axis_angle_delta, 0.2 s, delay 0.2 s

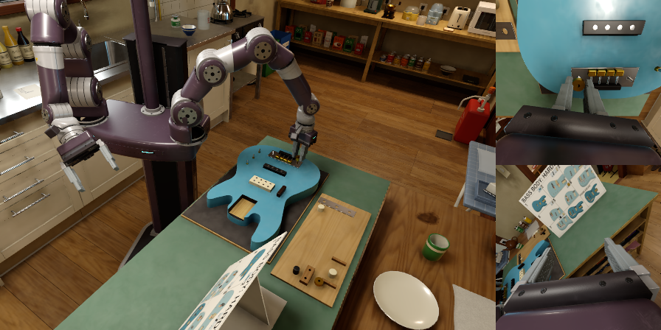R 377 43 1089, 48 72 -49, 64 -68 -37, 94. L -81 582 950, 0 0 -100, -51 -86 0, 24. Base. Camera 965 549 1684, -78 -12 -61, -20 98 6

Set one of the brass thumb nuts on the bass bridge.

right position: 0.0 0.0 0.0
left position: 0.0 -0.1 -0.8; gripper: 1.7
base: 0.0 0.0 0.0
